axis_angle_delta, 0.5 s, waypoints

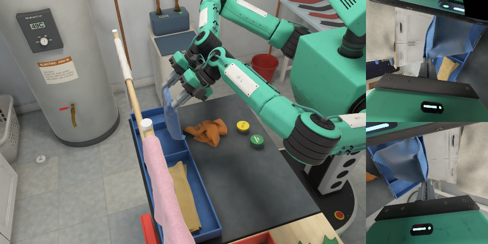R 674 -151 264, 77 -1 -64, 64 1 77, 3. L 671 -40 263, 77 -1 -64, -64 0 -77, 2. Base. Camera 828 675 923, -17 -68 -71, -96 29 -5

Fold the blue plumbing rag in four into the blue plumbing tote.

right position: -0.3 0.3 0.7; rotation: -0.01 0.01 -1.00 5.0; gripper: 0.0
left position: 0.6 0.2 0.8; rotation: -0.03 -0.01 -1.00 5.0; gripper: 0.0
base: 0.0 0.0 0.0
